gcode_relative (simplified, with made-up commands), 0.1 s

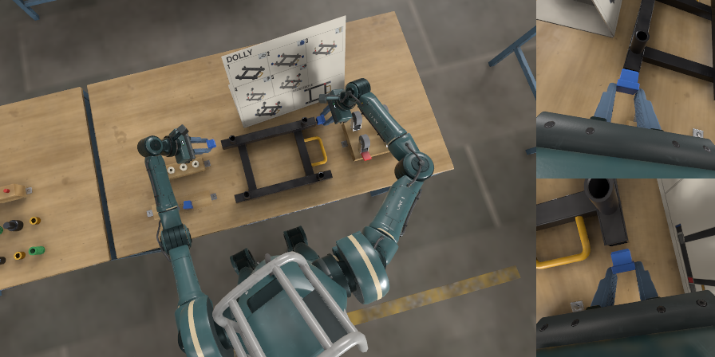R 528 -395 887, 4 33 -94, 99 -14 0, 28. L 596 58 923, -6 -70 -71, -100 8 0, 28. Base. Camera 221 -30 1990, 16 -7 -98, -40 -92 0

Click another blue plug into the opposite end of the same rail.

T1 G91 G1 X0.0 Y0.0 Z0.0 A0.0 B0.0 C0.0 S0.3
T2 G91 G1 X0.1 Y-4.3 Z-7.1 A0.0 B-0.2 C-0.8 S0.0
